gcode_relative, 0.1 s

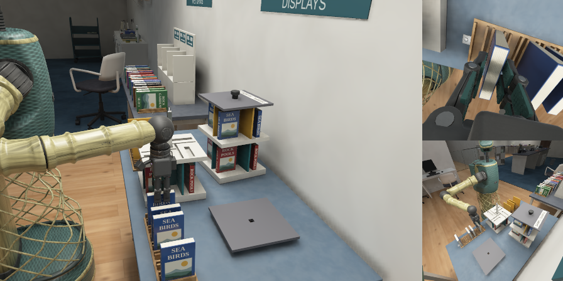R 508 -663 136, 0 1 -100, -10 -99 -1, 27. Base. Camera 275 -1562 725, 38 84 -39, 92 -40 4

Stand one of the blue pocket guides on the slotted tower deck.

G91 G1 X-0.1 Y-0.7 Z-0.2 A0.2 B0.1 C0.0 S0.0
